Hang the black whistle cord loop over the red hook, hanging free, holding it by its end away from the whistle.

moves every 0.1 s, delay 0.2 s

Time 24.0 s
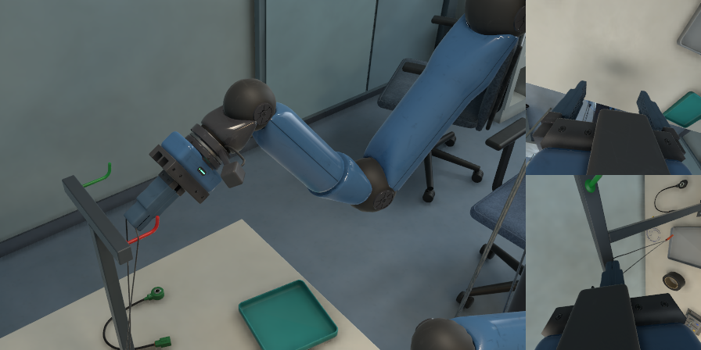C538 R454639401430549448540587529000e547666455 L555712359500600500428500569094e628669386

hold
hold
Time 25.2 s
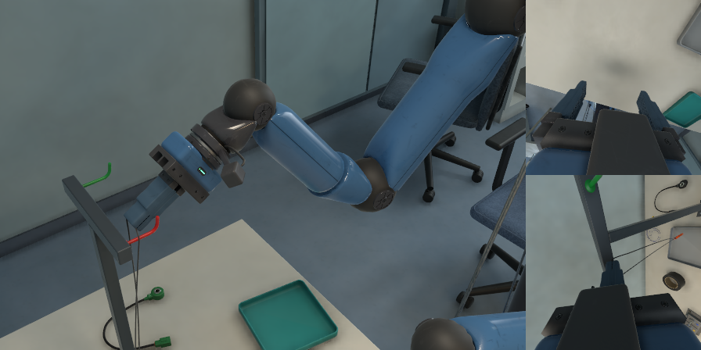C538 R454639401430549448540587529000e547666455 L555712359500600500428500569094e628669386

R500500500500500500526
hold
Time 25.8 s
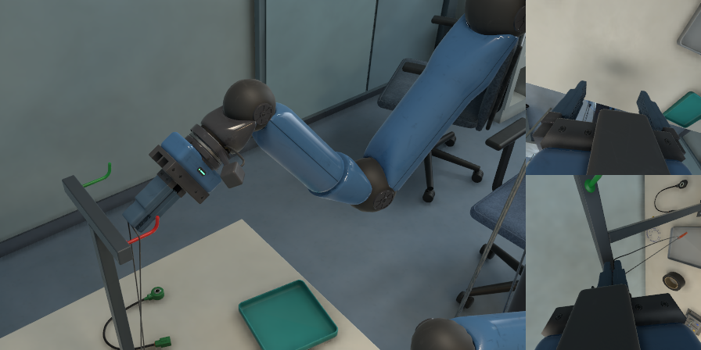C538 R454639401430549448540587529013e547666455 L555712359500600500428500569094e628669386

R502499502
R506498505
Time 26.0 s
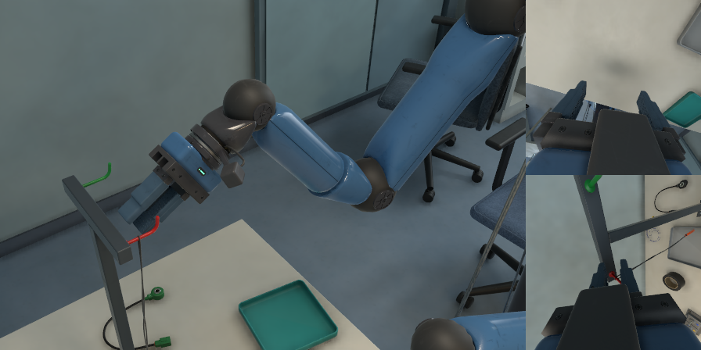C538 R454639401430549448540587529026e547666455 L555712359500600500428500569094e628669386

R511497510500500500523
R518497515
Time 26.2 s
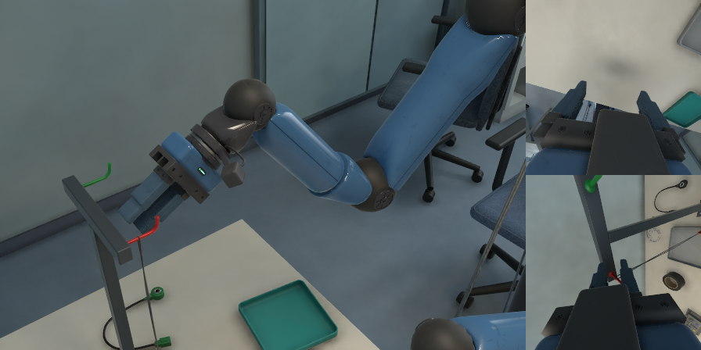C538 R454639401430549448540587529026e547666455 L555712359500600500428500569094e628669386

R524496521500500500540
R530494526500500500540
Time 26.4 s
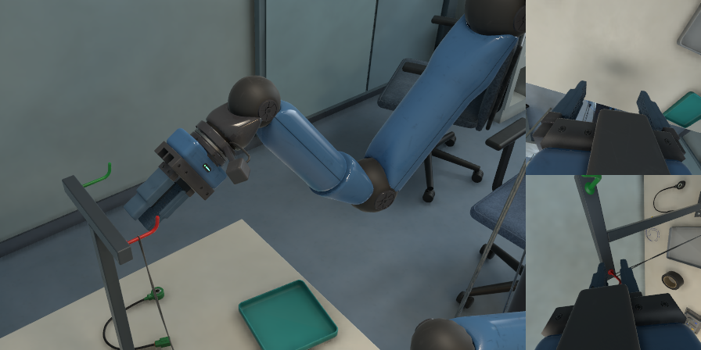C538 R457639403430549448540587529026e549667456 L555712359500600500428500569094e628669386

R530494526501500500540
R526495523501500500540
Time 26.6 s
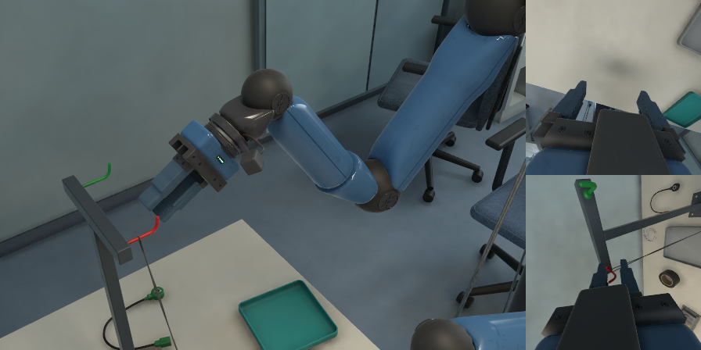C538 R462638408430549448540587529027e551670458 L555712359500600500428500569094e628669386

R520497517500500500538
R513498510
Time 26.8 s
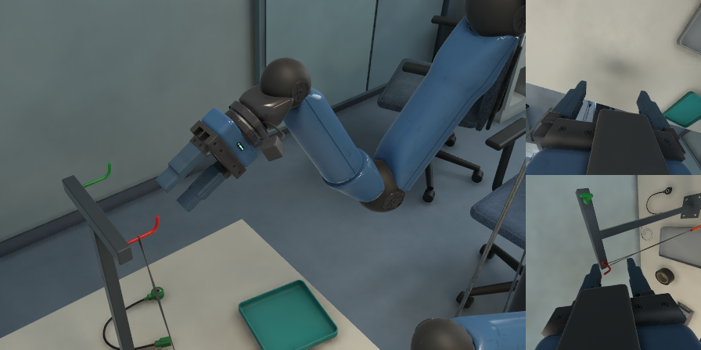C538 R469637414430549449540587529056e554672461 L555712359500600500428500569094e628669386

R507499505
hold
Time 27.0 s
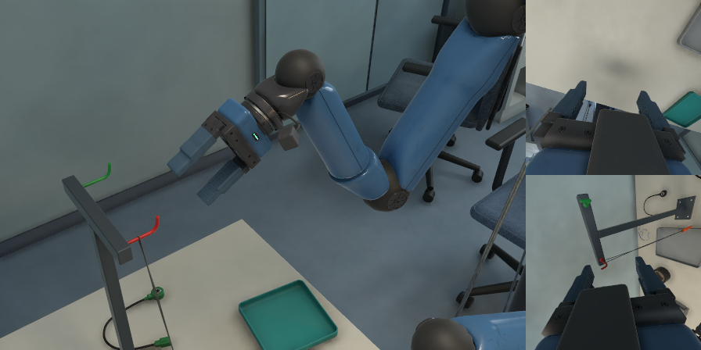C538 R474636418430549449539587529085e557673463 L555712359500600500428500569094e628669386

hold
hold
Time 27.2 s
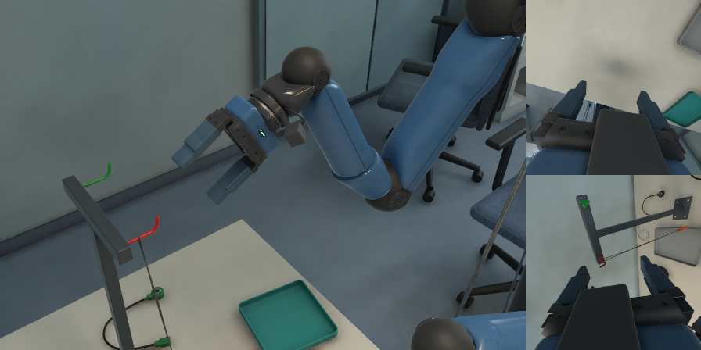C538 R475636419430549448539587529094e557674463 L555712359500600500428500569094e628669386

hold
hold
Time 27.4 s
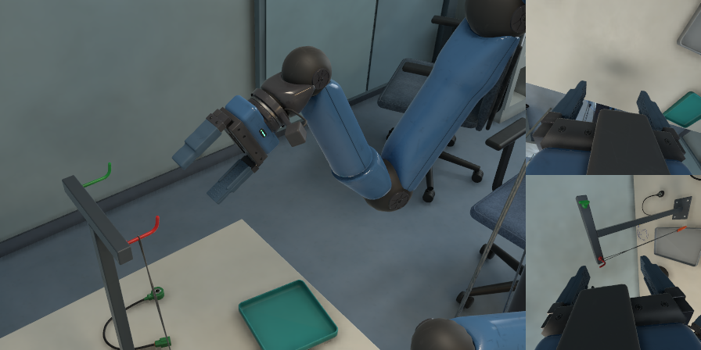C538 R475636419430549449539587529094e557674463 L555712359500600500428500569094e628669386

hold
hold
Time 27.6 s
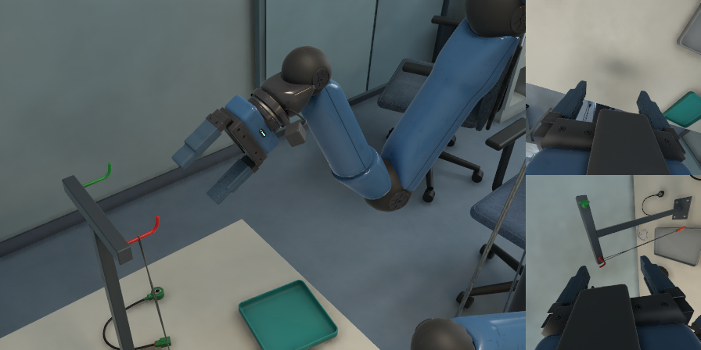C538 R475636419430549449540587529094e557674463 L555712359500600500428500569094e628669386

hold
hold
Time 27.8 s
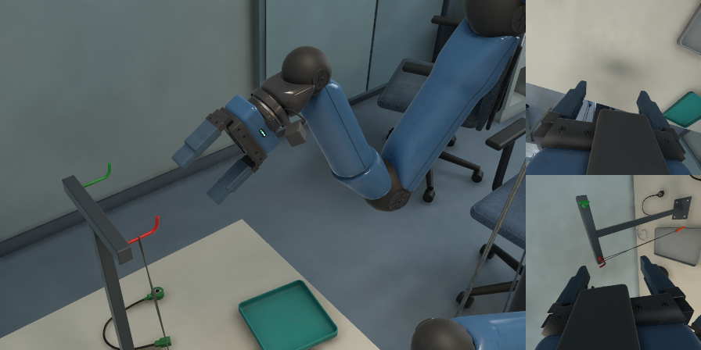C538 R475636419430549449540587529094e557674463 L555712359500600500428500569094e628669386

hold
hold
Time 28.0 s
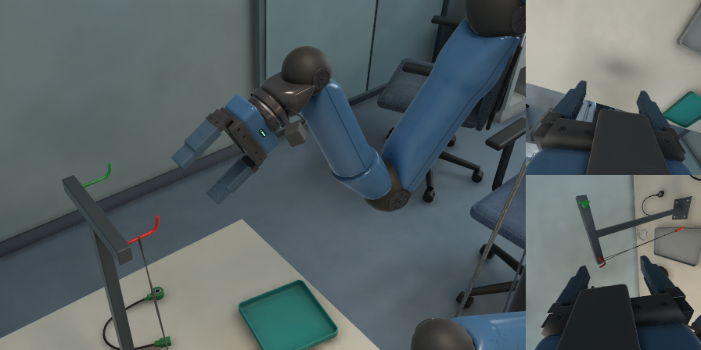C538 R475636419430549449540587529094e557674463 L555712359500600500428500569094e628669386

hold
hold
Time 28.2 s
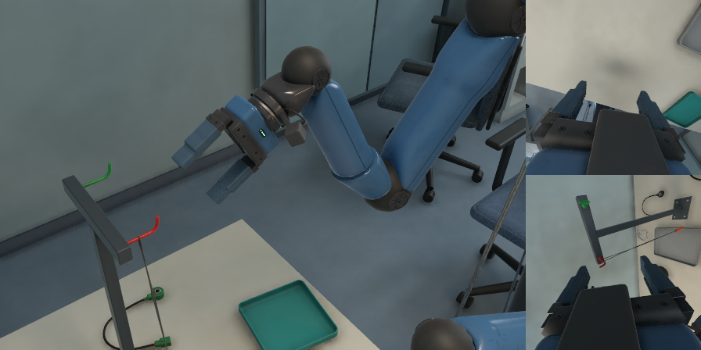C538 R475636419430549449540587529094e557674463 L555712359500600500428500569094e628669386

hold
hold
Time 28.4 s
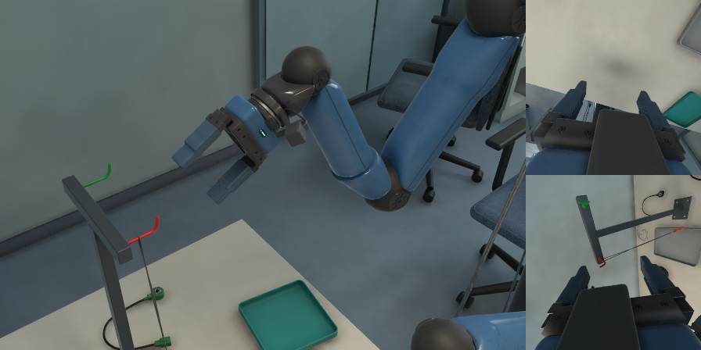C538 R475636419430549449540587529094e557674463 L555712359500600500428500569094e628669386

hold
hold
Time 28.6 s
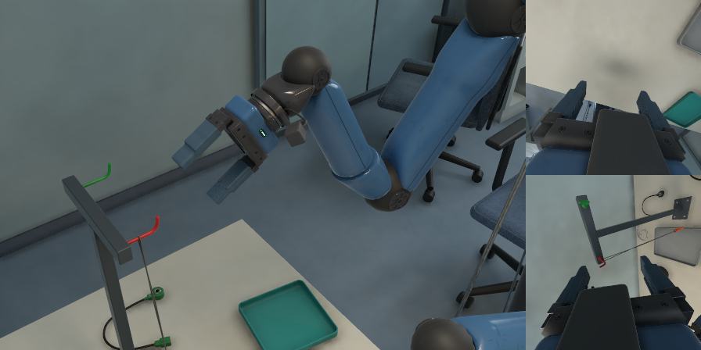C538 R475636419430549449540587529094e557674463 L555712359500600500428500569094e628669386

hold
hold
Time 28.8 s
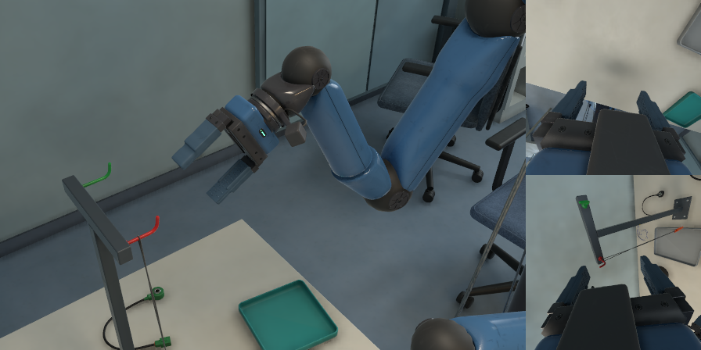C538 R475636419430549449540587529094e557674463 L555712359500600500428500569094e628669386

hold
hold
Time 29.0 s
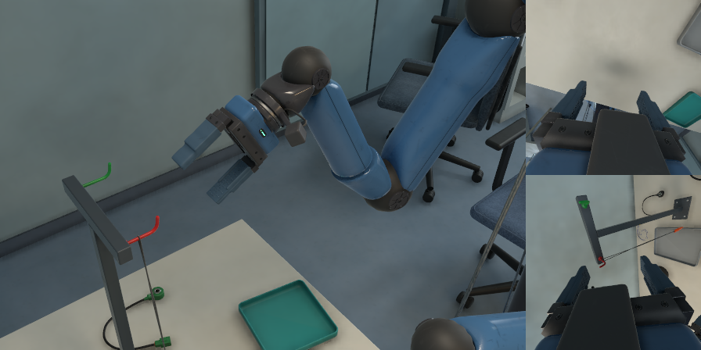C538 R475636419430549449540587529094e557674463 L555712359500600500428500569094e628669386

hold
hold
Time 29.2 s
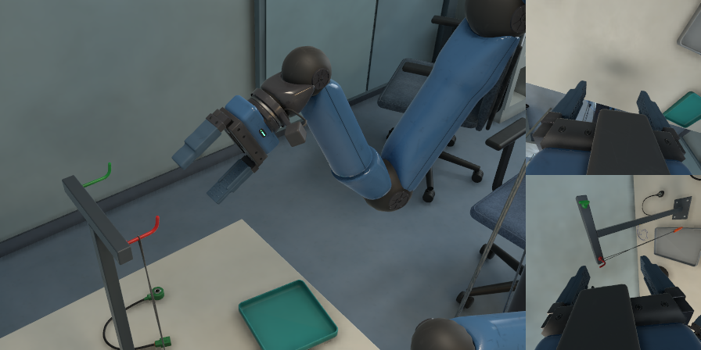C538 R475636419430549449540587529094e557674463 L555712359500600500428500569094e628669386

hold
hold
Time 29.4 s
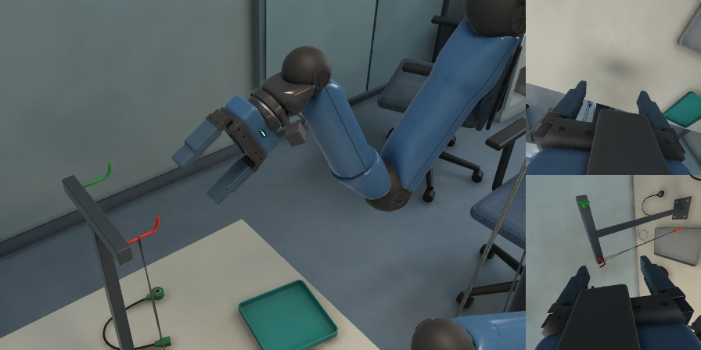C538 R475636419430549449540587529094e557674463 L555712359500600500428500569094e628669386

hold
hold
